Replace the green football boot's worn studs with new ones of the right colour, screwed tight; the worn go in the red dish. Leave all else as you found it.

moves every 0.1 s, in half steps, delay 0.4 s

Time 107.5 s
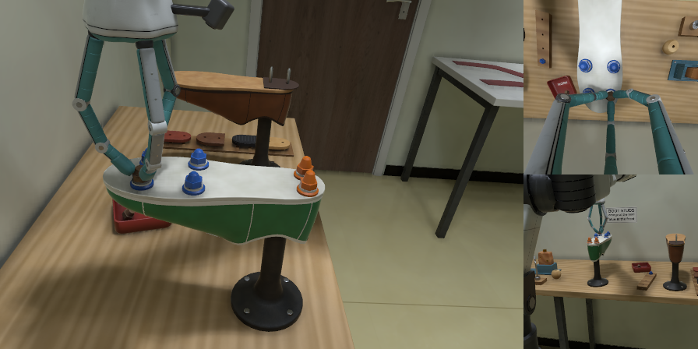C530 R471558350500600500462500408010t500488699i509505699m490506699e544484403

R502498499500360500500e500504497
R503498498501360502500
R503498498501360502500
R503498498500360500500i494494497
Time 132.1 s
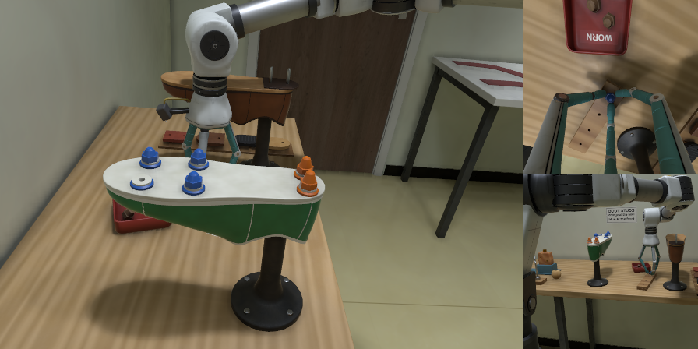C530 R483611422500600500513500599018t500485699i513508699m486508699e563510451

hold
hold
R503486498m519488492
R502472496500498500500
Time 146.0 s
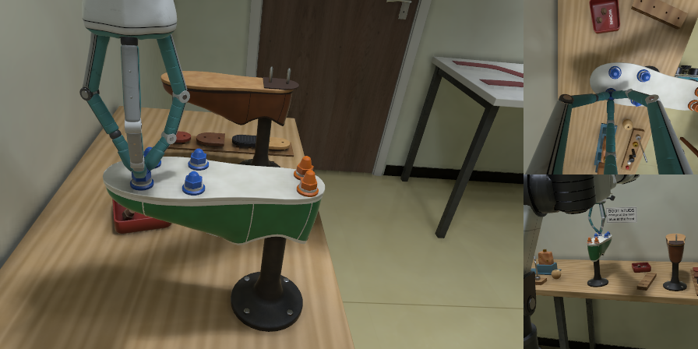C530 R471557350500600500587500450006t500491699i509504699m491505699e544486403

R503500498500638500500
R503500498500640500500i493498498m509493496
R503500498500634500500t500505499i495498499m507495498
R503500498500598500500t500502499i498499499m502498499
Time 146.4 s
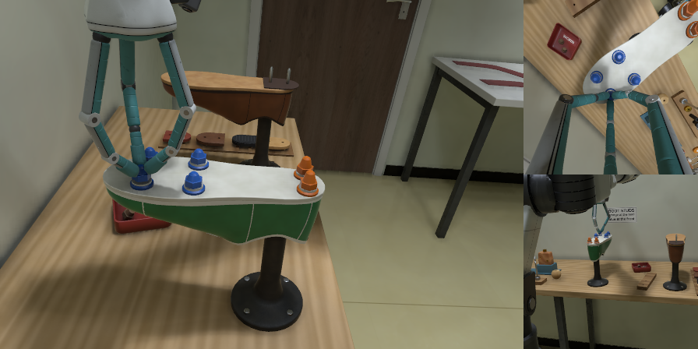C530 R471557350500600500521500402007t500491699i508505699m490504699e544485403

R503500498500556500500t500499500i501500500m499500500
Rt500498500i501501500m499500500
Rt500498500i502501500m498500500
Rt500497500i502502500m498501500
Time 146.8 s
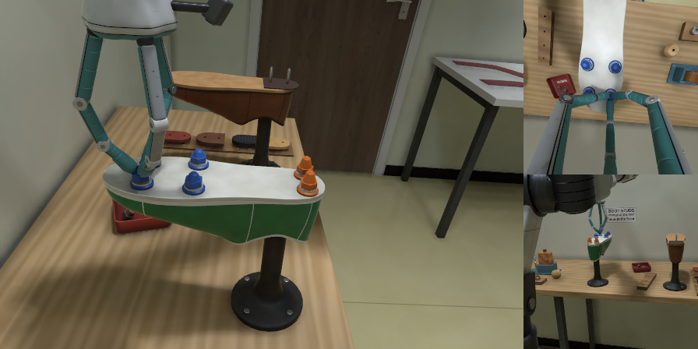C530 R471557350500600500452500412006t500491699i507505698m490504699e544485403

Rt500494500i505503500m495503500
Rt500494500i505503500m494504499
Ri505502501m496503500
R503496498500494500500m499501500
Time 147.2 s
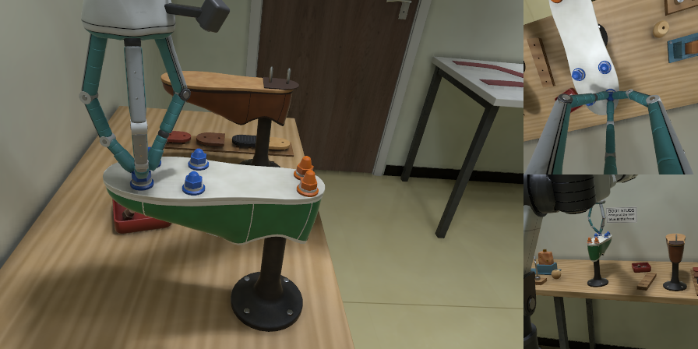C530 R472558350500600500432500427011t500488699i509506699m488505700e544485403

R502494499500458500500
R502494499500416500500m501500500
R502496499500384500500
R503496498500372500500
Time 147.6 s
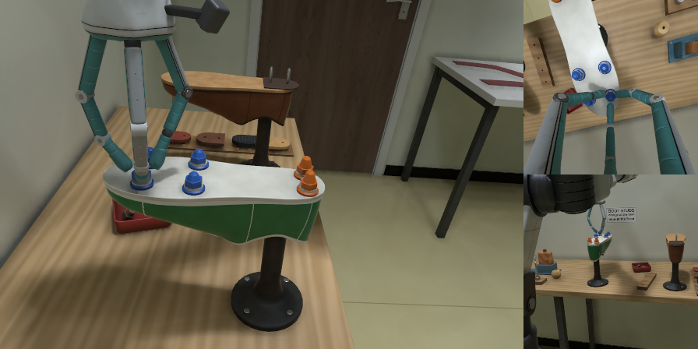C530 R471558350500600500432500427024t500482699i515509699m483509699e544485403

R504496499500370500500
R504496499500370500500
R503498500500370500500
R502498499500370500500
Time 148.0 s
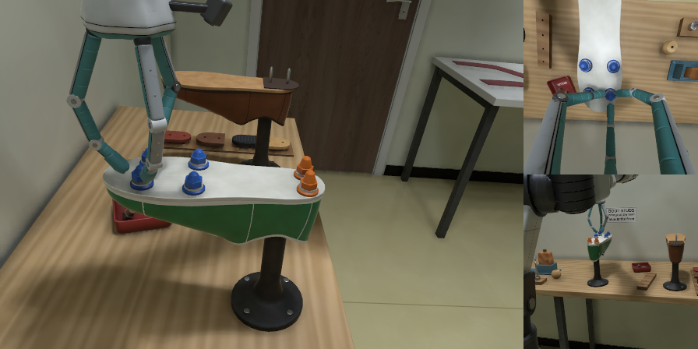C530 R471557350500600500465500406024t500482699i516509699m483509699e544485403

R502498499500370500500
R503498498501370502500
R503498498500370500500e500504497
R503498498500368500500
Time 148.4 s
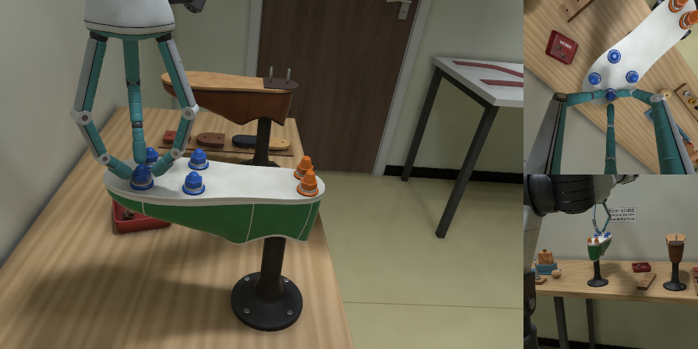C530 R471557350501600500549500413024t500482699i516509699m484509699e544487403

R503498498500368500500
R503494498498370501500
R504494499498370501500
R504498499500370500500
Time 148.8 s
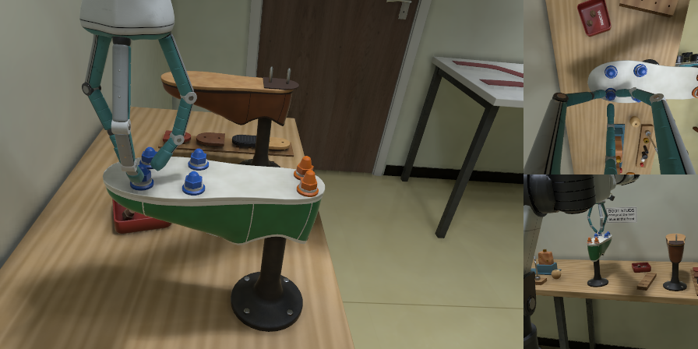C530 R471557350500600500593500463024t500482699i516509699m484509699e544487403

R502500499500370500500
R503498498500370500500
R503496498501370502500
R504498499501370502500e500500497
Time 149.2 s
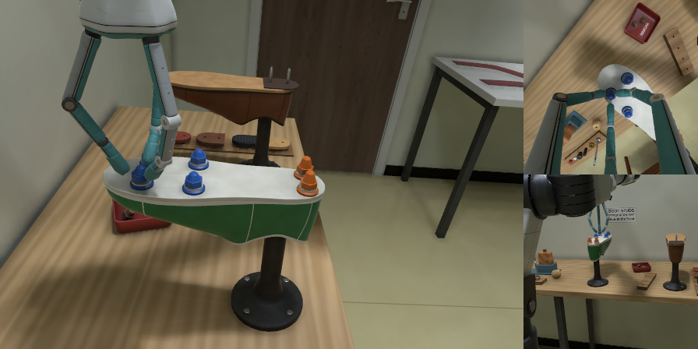C530 R471557350500600500592500539024t500482699i516509699m484509699e544487404

R503498498500370500500
R503498498500370500500
R504498499500368500500
R502498499500368500500
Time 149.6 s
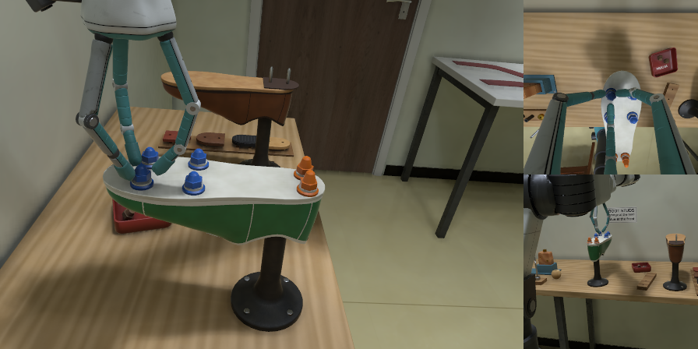C530 R471557350500600500529500596024t500482699i516509699m484509699e543488404

R502496499500370500500
R503496498500370500500t500502500i498499500m502499500
R503498498500370500500t500507500i496498500m507496500
R504498499500376500500t500504500i496498500m504498500
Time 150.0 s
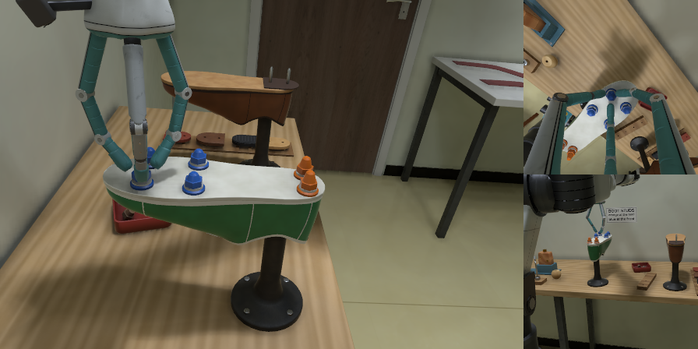C530 R471557350500600500453500588024t500482699i516509699m484509699e543488404

R503498500500412500500t500504500i496498500m504498500
Rt500504500i496498500m504498500
Rt500502500i497498499m504498499
R503498498501506502500t500507498i490494496m510494496
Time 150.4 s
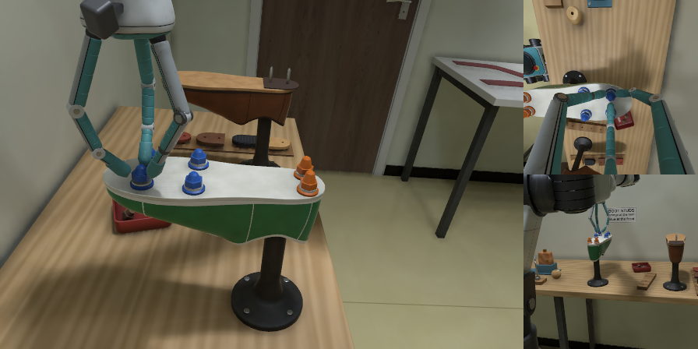C530 R471557350500600500405500530016t500486699i513508699m487507699e543489404

R503498498501546502500i492495497m508495497
R503498498500590500500m508495497
R503498498500624500500m508495497
R503498498500636500500i492498497m506495497
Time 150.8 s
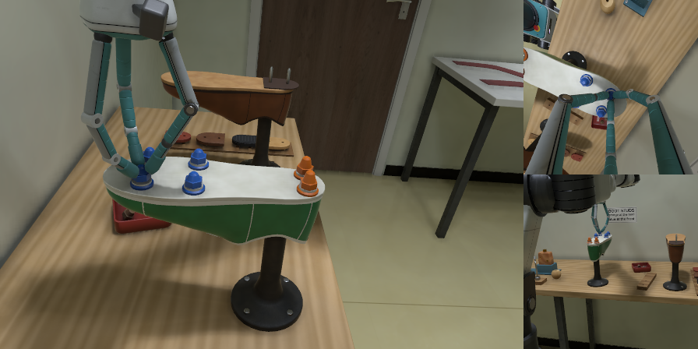C530 R471557350500600500400500501009t500489699i510506699m491505699e543490404

R503498498500640500500
R503498498500640500500
R503498498500640500500m506494497e502494496
R503498498500640500500
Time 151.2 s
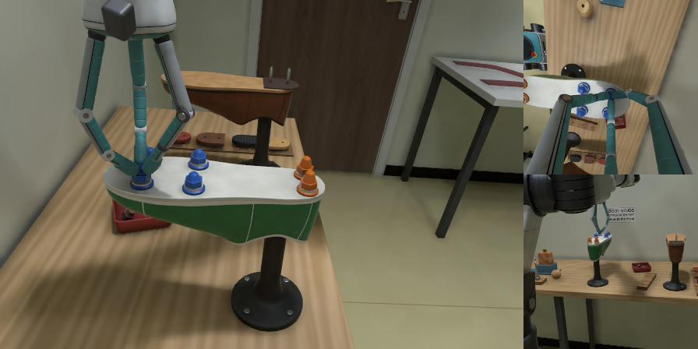C530 R471557350500600500409500542006t500491699i509504699m493505699e543489404

R503498498501640502500
R503498498501640502500
R503498498500640500500
R503498498500640500500
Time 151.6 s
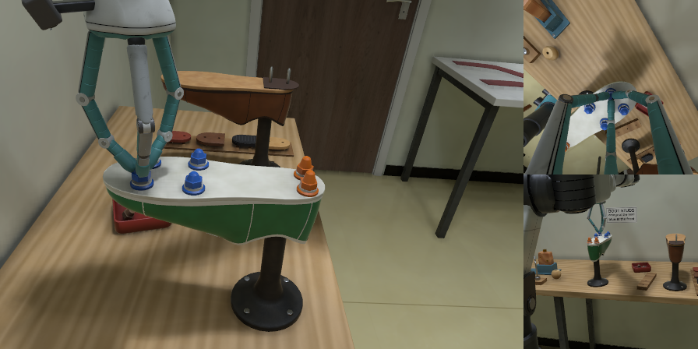C530 R471557350500600500480500598006t500491699i508504699m492505699e544488403

R503498498500640500500
R503498498500640500500m505493498
R503498498500638500500
R503498498500638500500
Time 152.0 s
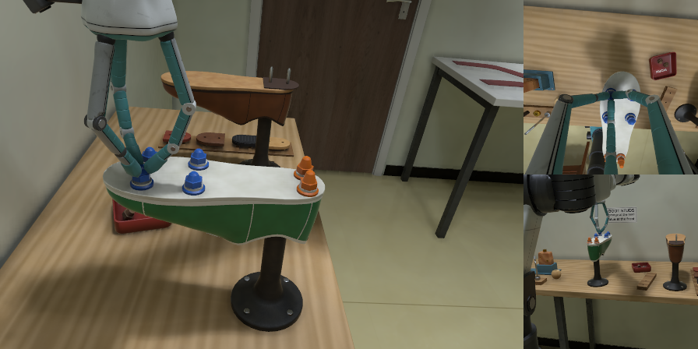C530 R471557350500600500550500586006t500491699i509504699m493505699e544488403

R503498498500640500500
R503498498501640502500
R504498499500640500500
R503498498500640500500t500506498i492499498m505495498e502492496
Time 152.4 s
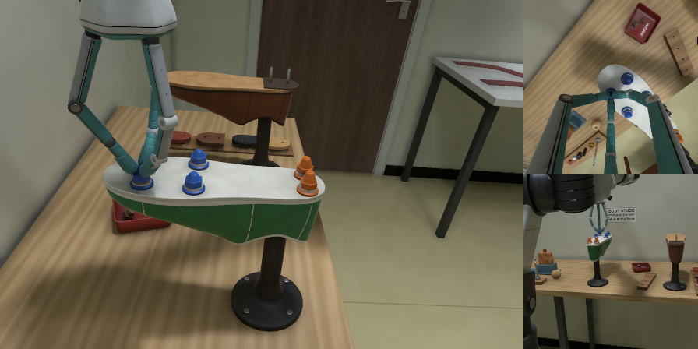C530 R471557350500600500599500511006t500491699i509504699m492504699e544487403

R502500499500640500500
R503498498500640500500
R503500498500640500500
R503500498500640500500i493498498
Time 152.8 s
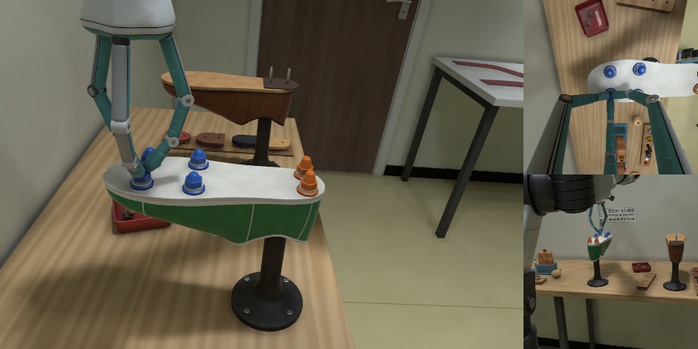C530 R471557350500600500575500434006t500490699i508504698m492504699e544486404

R503500498500640500500
R503498498500632500500t500504498i495498498m504496498
R503498498500596500500t500501499i498500499m502499499
R503498498500556500500t500499500i501500500m499500500
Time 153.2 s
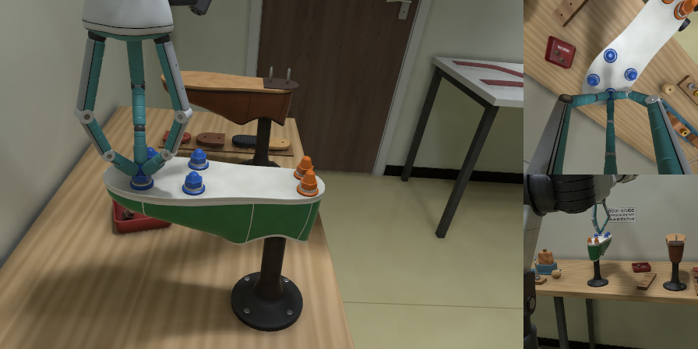C530 R471557350500600500512500401006t500491699i508504699m492504699e544485403

Rt500499500i501501500m499500500
Rt500498500i502502500m498500500
Rt500497500i502502500m498501500
Rt500494500i505503500m494503500
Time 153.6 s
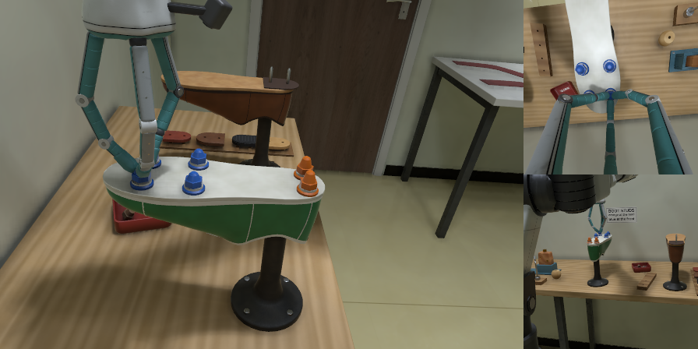C530 R471557350500600500436500423007t500490698i509504699m492505699e544484403

Rt500495501i505503501m494504500
R504498499t500496501
R504498499500492500500i502501501
R504498499500454500500i501501500
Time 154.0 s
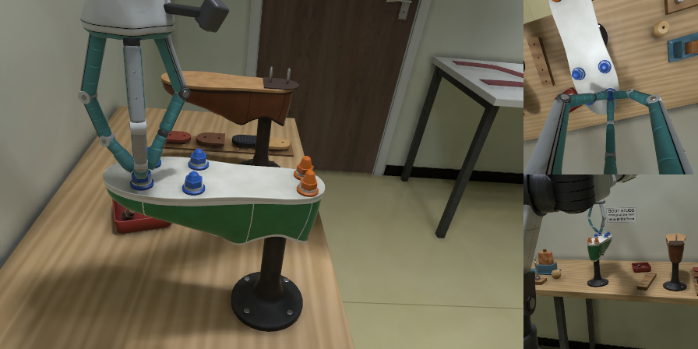C530 R471557350500600500432500427012t500487698i511506699m489505699e544484403

R504498499500410500500
R503498498500376500500
R503498498500364500500
R503498498500360500500
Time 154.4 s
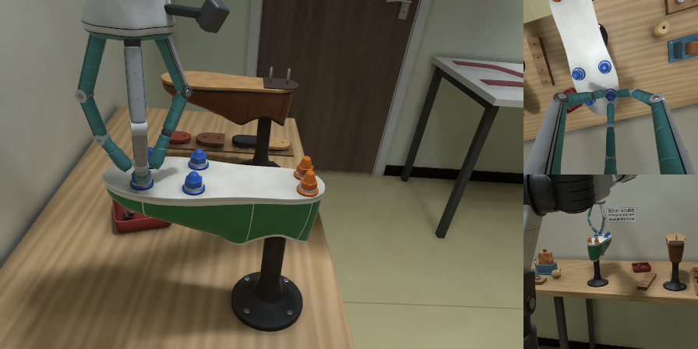C530 R471558350500600500434500425023t500482699i515509700m484509699e544485403

R503498498500360500500
R503498500500360500500
R503496500500360500500
R503496500501360502500
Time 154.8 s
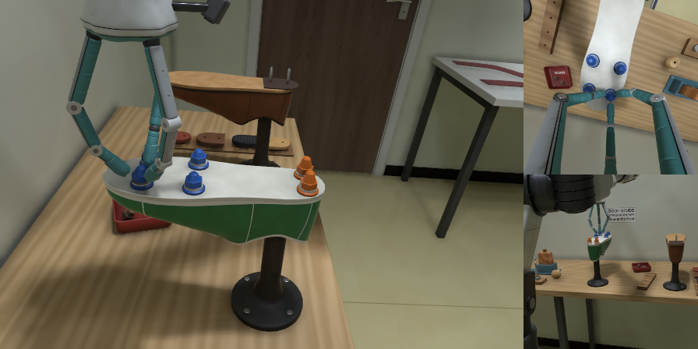C530 R471558350500600500498500400024t500482699i516509699m484509699e544486403

R503498498501360502500
R503498498500360500500
R503498498500360500500
R503498498500360500500
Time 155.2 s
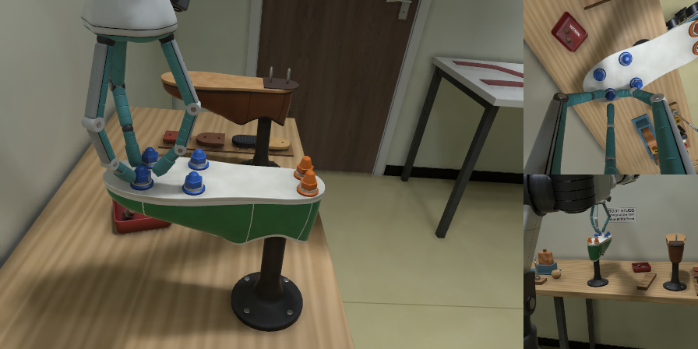C530 R471558350501600500573499432024t500482699i516509699m484509699e544487403

R503496498500358500500
R504496499500358500500
R504498499500360500500e500498497
R504498499500360500500
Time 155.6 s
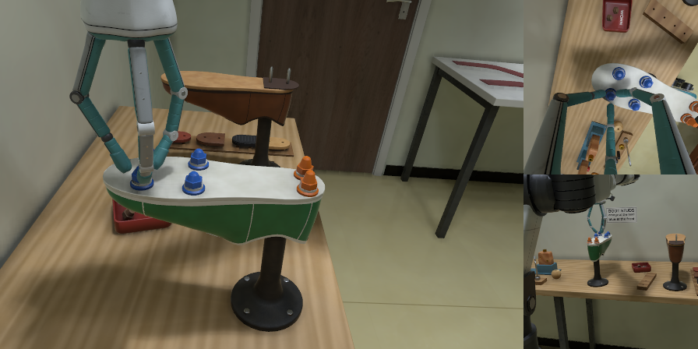C530 R471558350501600500600499498024t500482699i516509699m484509699e544488403

R502496499500360500500
R502496496498360501500
R503498498498360501500
R504498499500360500500
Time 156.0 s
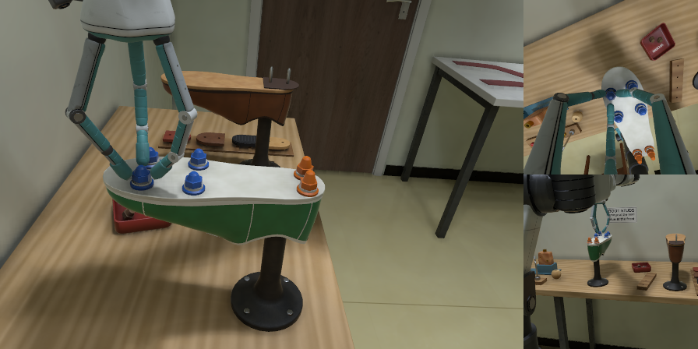C530 R472558350501600500560500580024t500482699i516509699m484509699e544488403

R503498500501360502500t500503500i498499500m502499500
R503498498500360500500t500505500i496497500m507497500
R503498498500366500500t500505500m508496500
R504498499500406500500t500505500i496498500m504498500
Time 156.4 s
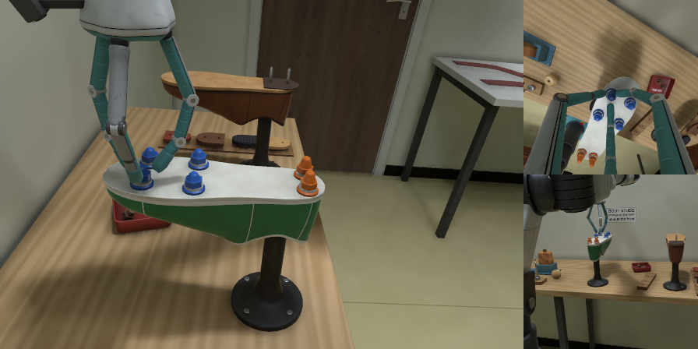C530 R471558350500600500491500600024t500482699i516509699m484509699e544488404

R503496498500450500500t500504500i496498500m503498500
Rt500501499i498499499
R502498496500504500500t500506498i492495497m509495497
R503498498500546500500
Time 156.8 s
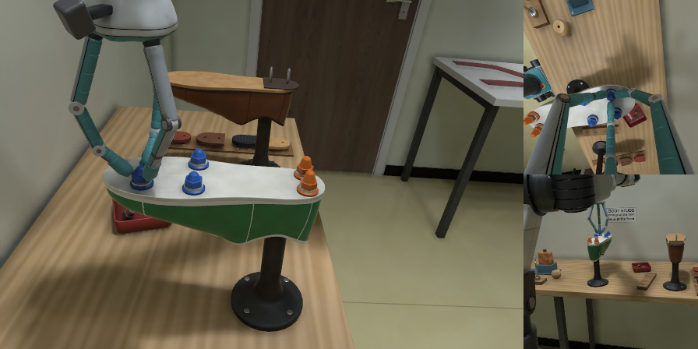C530 R472558350500600500421500561014t500487699i512507699m489506699e543489404

R503498498501592502500t500506498i491495497m511495496
R503498498500624500500t500506498i490495496m512494495
R503498498500636500500t500507498i488494496m513493495
R502498499500640500500t500507497i487493495m514492494
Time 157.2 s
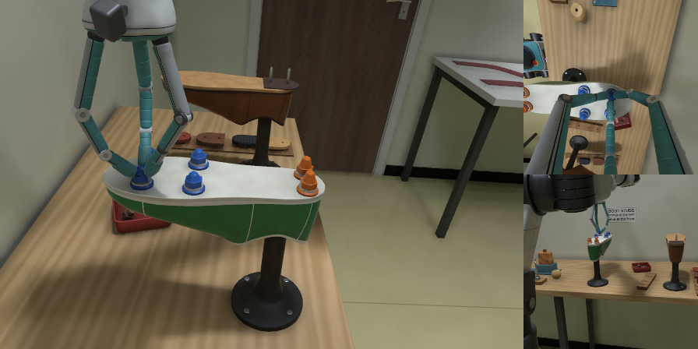C530 R471558350500600500410500544009t500491698i510506699m490505700e543489404

R502498499500640500500t500508497i485492494m516491493
R503500498500640500500t500510496i484492493m517490492
R504500499500640500500i482491493m518489492
R504498499500640500500t500511496i481490492m519488491e500492497
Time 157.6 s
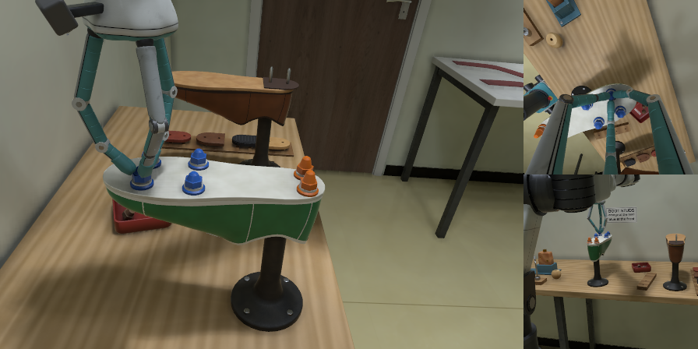C530 R471558350500600500451500587008t500492698i511505699m490506700e543489404

R504498499500640500500t500513495i479490491m521488490
R504498499500640500500
R504498499500640500500
R504500499500638500500
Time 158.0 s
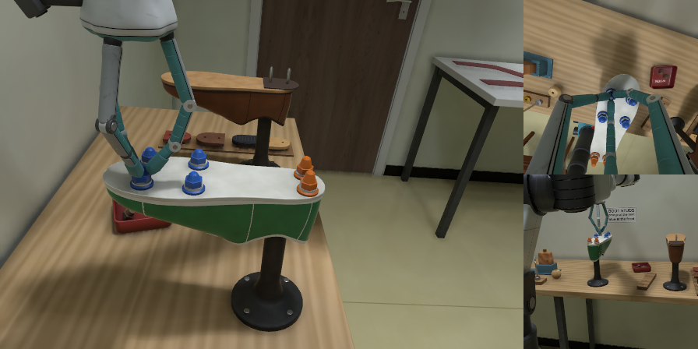C530 R471558350500600500532500595008t500492698i511505699m491506699e543489404

R504500499500638500500
R504500499500640500500
R504500499500640500500
R506500498500640500500
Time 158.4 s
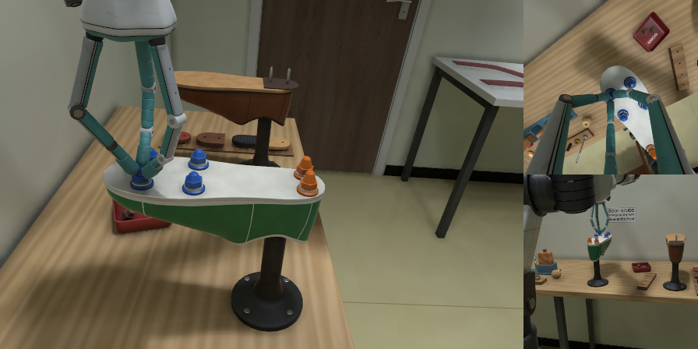C530 R471558350500600500595500530007t500492698i511504699m491505699e544487404

R506500498500640500500
R505500496500640500500
R505500496500640500500
R505500496500638500500
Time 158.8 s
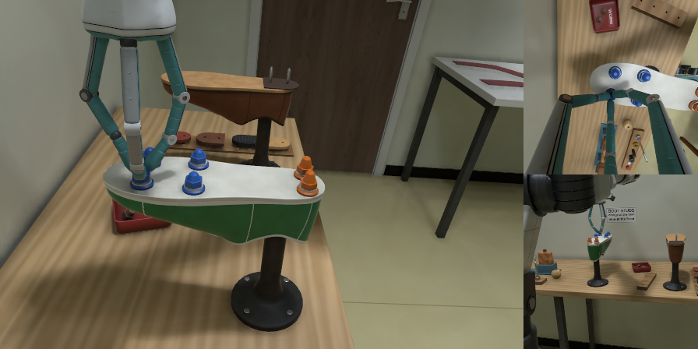C530 R471558350500600500587500450007t500492698i511504699m490505699e544486404

R505500496500638500500
R505500496500638500500
R505500496500632500500i480490491
R505500496500598500500t500507497i486493494m515492493
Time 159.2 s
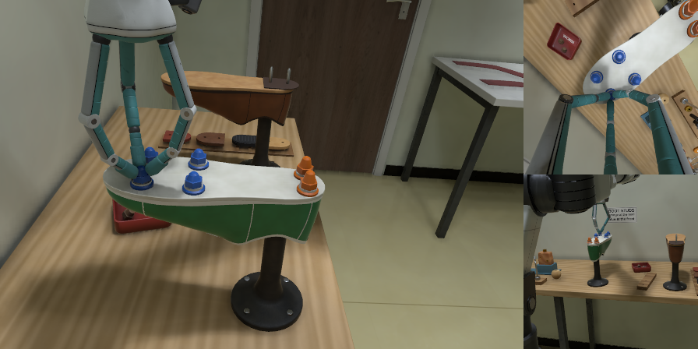C530 R471558350500600500531500405007t500492698i510504699m490505699e544486403

R503500498500556500500t500497500i497499498m503499498
R503500498500522500500t500490502i505504501m495504500
R503498498t500489502i506505501m494505500
Rt500491502i507505501m493505501
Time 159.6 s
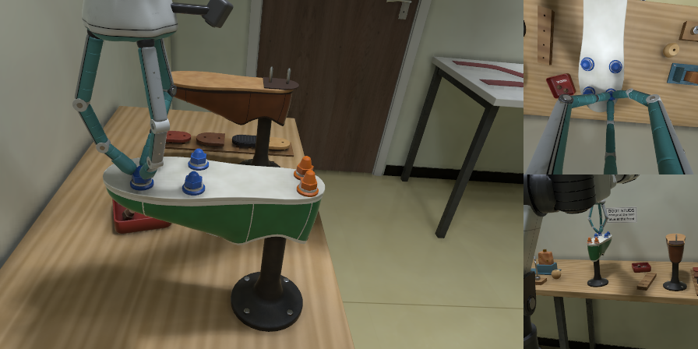C530 R471558350500600500444500417007t500492698i510505699m490505700e544485403

Rt500497500i503502500
Rm499500500
R503496498500492500500t500501500
R503496498500454500500m501499500
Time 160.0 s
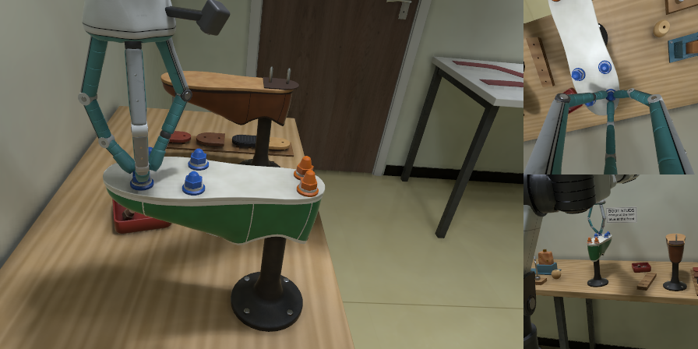C530 R471558350500600500432500427019t500484699i513508699m487508699e544485403

R503496498500410500500e499500496
R502496499500378500500
R502496499500366500500
R503498498500364500500
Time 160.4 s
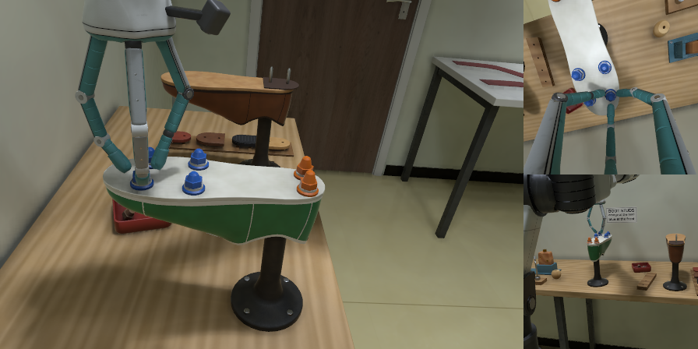C530 R471558350500600500432500426026t500481699i516510699m483510699e544485403

R503498498500364500500
R503498498500362500500
R504496499501362502500
R504498499501362502500
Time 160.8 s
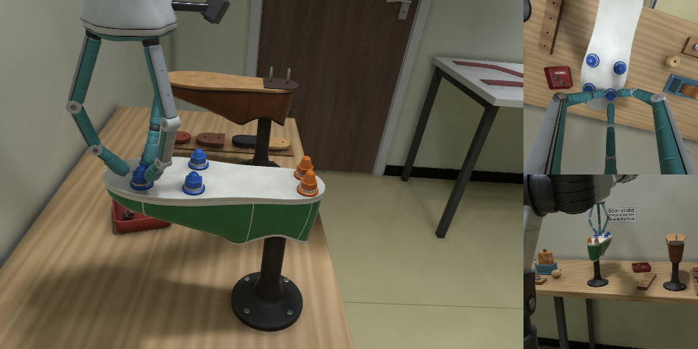C530 R471558350500600500497500400025t500481700i516510699m484509699e544485403

R504498499500362500500
R502498499500362500500
R503498498500362500500
R503498498501364502500
